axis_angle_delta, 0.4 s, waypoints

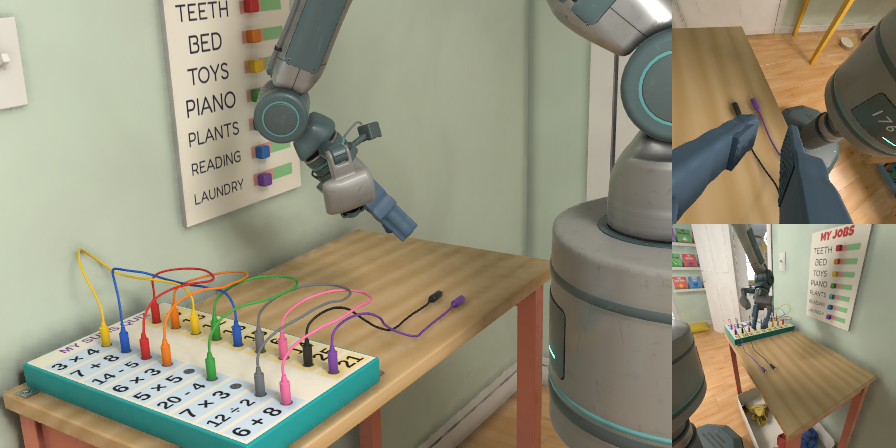R 381 -151 159, -61 -26 -75, -48 88 8, 28. Base. Camera 187 1064 535, 23 -93 -29, -97 -22 -5

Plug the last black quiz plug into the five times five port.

position: -2.0 -6.1 -5.5; rotation: -0.33 0.42 0.85 27.0
base: 0.0 0.0 0.0
